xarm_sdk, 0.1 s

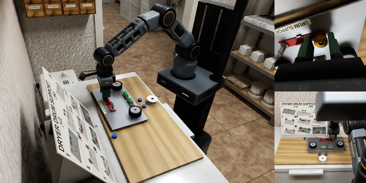R 599 -62 60, 0 0 -100, -38 -93 0, 34. Camera 1056 629 657, -57 -58 -58, -74 67 6
arm.set_servo_cartesian([599.2, -61.6, 59.6, 179.9, 0.1, -22.2])
arm.set_gripper_position(310)

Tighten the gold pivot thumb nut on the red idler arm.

arm.set_servo_cartesian([599.3, -61.6, 59.5, 179.9, 0.1, -16.6])
arm.set_gripper_position(148)
